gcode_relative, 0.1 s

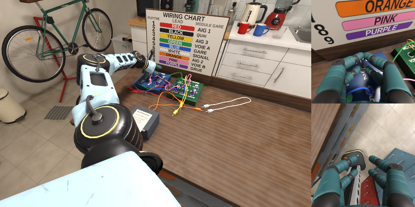R 396 -285 195, 0 0 -100, -23 -97 0, 25, tips 19 -20 131, 19 20 131, -19 20 131, -19 -20 131. L 416 796 70, 74 31 -60, 38 -92 0, 0, tips 18 8 129, 19 -5 129, -19 -12 130, -19 12 130. Base. Head 66 44. Camera 84 76 532, 29 66 -69, 92 -40 0

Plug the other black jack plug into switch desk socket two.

T1 G91 G1 X0.2 Y0.4 Z0.0 A0.0 B0.0 C0.0 S24.5
T2 G91 G1 X-7.1 Y-3.5 Z6.2 A0.0 B0.0 C0.0 S25.4
T2 M100 (thumb) 0.0 1.6 0.2
T2 M100 (index) 0.0 -1.2 0.2
T2 M100 (middle) 0.0 -2.0 0.1
T2 M100 (ring) 0.0 1.9 0.7
